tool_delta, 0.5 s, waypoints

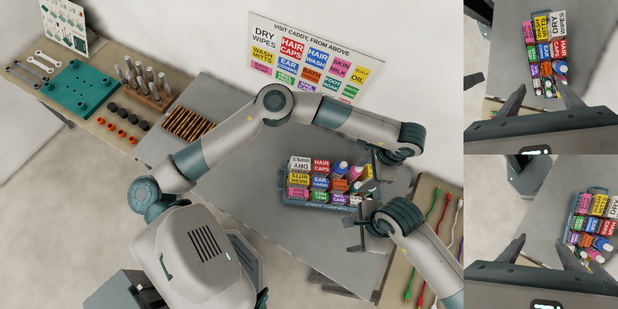R 345 823 112, 0 100 0, 14 0 99, 80. L 418 818 301, 0 100 0, 14 0 99, 80. Base. Camera 1890, -3 90 43, 100 3 0

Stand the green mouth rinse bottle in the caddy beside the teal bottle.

done
